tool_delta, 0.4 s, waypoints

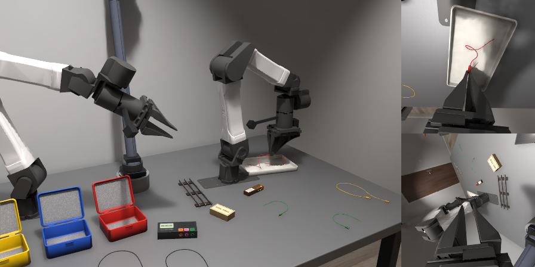R -70 298 905, 82 50 26, -50 86 -9, 20. L 252 473 1224, 3 100 -2, -28 3 96, 4. Camera 532, 0 32 95, 100 -2 0

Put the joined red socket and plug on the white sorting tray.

R500500500500500500499 L497501501500498500496
